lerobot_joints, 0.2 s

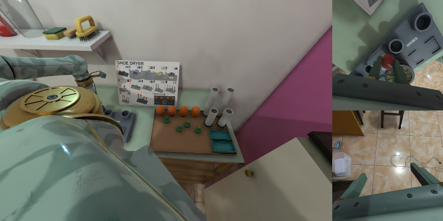R joints -21 0 53 33 123 22 114, -203 -455 516, -41 -42 -81, -84 51 16, 110. L joints 85 126 -103 100 115 -79 -17, 117 661 940, -1 0 -100, -20 -98 0, 28. Torso joints 356. Base. Head 50 49. Camera 110 60 1390, 43 50 -75, 76 -65 0
{"right_j1.pos": -21.2, "right_j2.pos": -0.2, "right_j3.pos": 52.8, "right_j4.pos": 32.6, "right_j5.pos": 122.7, "right_j6.pos": 21.9, "right_j7.pos": 113.5, "right_grip.pos": 100, "left_j1.pos": 84.5, "left_j2.pos": 126.2, "left_j3.pos": -103.4, "left_j4.pos": 99.5, "left_j5.pos": 115.5, "left_j6.pos": -79.0, "left_j7.pos": -16.9, "left_grip.pos": 26, "t1.pos": 355.8, "forward.pos": 0.0, "left.pos": 0.0, "turn_left.pos": 0.0, "pan.pos": 49.7, "tilt.pos": 48.7}

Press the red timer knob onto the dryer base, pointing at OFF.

{"right_j1.pos": -21.5, "right_j2.pos": -0.5, "right_j3.pos": 52.7, "right_j4.pos": 33.6, "right_j5.pos": 124.0, "right_j6.pos": 22.3, "right_j7.pos": 112.2, "right_grip.pos": 100, "left_j1.pos": 87.9, "left_j2.pos": 126.5, "left_j3.pos": -105.8, "left_j4.pos": 93.0, "left_j5.pos": 116.4, "left_j6.pos": -80.0, "left_j7.pos": -29.8, "left_grip.pos": 0, "t1.pos": 354.7, "forward.pos": 0.1, "left.pos": 0.0, "turn_left.pos": 0.0, "pan.pos": 49.7, "tilt.pos": 48.8}
